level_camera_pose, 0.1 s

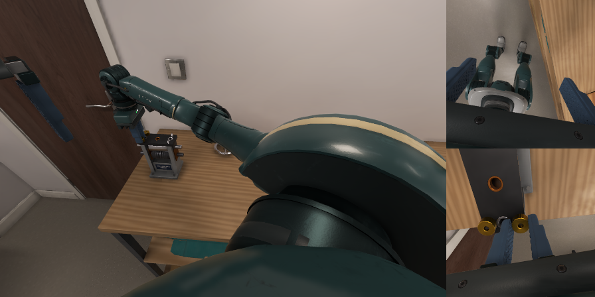R -299 375 488, 0 100 1, 2 1 -100, 21. L -242 127 130, 0 100 0, 58 0 81, 110. Base. Head -54 41. Camera 572, 0 66 75, 100 0 0
R425594372500600501502501400021 L439532282500600500558500581110 B500500500 E500500

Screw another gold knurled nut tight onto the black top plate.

R425594372500600501502501400031
